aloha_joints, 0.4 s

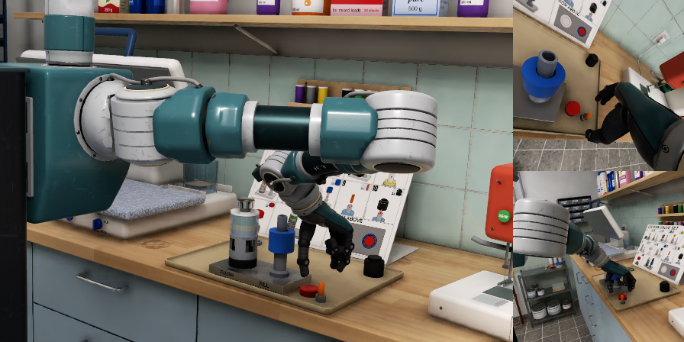R joints 98 67 -118 132 -141 73 -84, 458 -220 75, 1 0 -100, 95 -30 1, 62, tips 15 8 124, 24 85 126, 6 85 125, -10 41 66, -22 39 59. Torso joints 759. Base. Camera -618 -880 469, 78 60 -17, 61 -79 4
[1.707, 1.162, -2.059, 2.305, -2.469, 1.268, -1.462, 0.64, 0.015, 0.008, 0.124, 0.024, 0.085, 0.126, 0.006, 0.085, 0.125, -0.010, 0.041, 0.066, -0.022, 0.039, 0.059, 0.759, 0.000, 0.000, 0.000]

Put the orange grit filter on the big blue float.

[1.666, 1.122, -2.104, 2.258, -2.536, 1.227, -1.410, 0.32, 0.015, 0.024, 0.124, 0.024, 0.068, 0.126, 0.006, 0.068, 0.125, -0.010, 0.041, 0.066, -0.022, 0.039, 0.059, 0.758, 0.000, 0.000, 0.000]
